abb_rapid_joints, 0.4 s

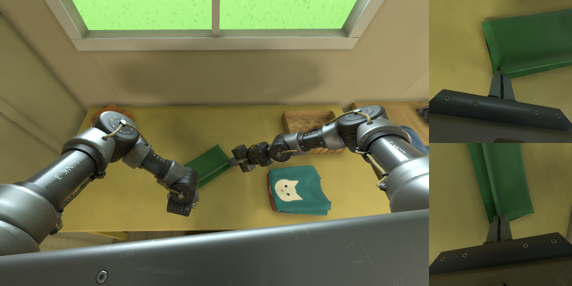R joints 61 29 -121 84 -4 -14 8, 504 -120 828, 31 51 -80, 74 41 54, 3. L joints 65 -3 -137 99 -60 -56 -156, 374 93 827, 44 4 -90, 10 -100 0, 3. Torso joints 922. Base. Head -6 57. Camera 120 -7 1605, 54 -5 -84, -10 -100 0
T_ROB_R: MoveAbsJ [60.8,29.0,-121.4,84.2,-4.2,-13.8,7.6], vmax, fine, tool0;
T_ROB_R: g_MoveTo 2.9;
T_ROB_L: MoveAbsJ [64.9,-2.6,-136.6,98.9,-60.2,-55.9,-155.6], vmax, fine, tool0;
T_ROB_L: g_MoveTo 2.9;
Set_torso [922.5];
Set_base [0.0,0.0,0.0];
Set_head [-5.7,57.4];

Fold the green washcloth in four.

T_ROB_R: MoveAbsJ [61.0,29.1,-121.3,84.4,-4.4,-13.8,7.7], vmax, fine, tool0;
T_ROB_R: g_MoveTo 17.9;
T_ROB_L: MoveAbsJ [64.8,-2.6,-136.7,99.0,-60.2,-56.0,-155.5], vmax, fine, tool0;
T_ROB_L: g_MoveTo 17.9;
Set_head [-5.6,57.3];
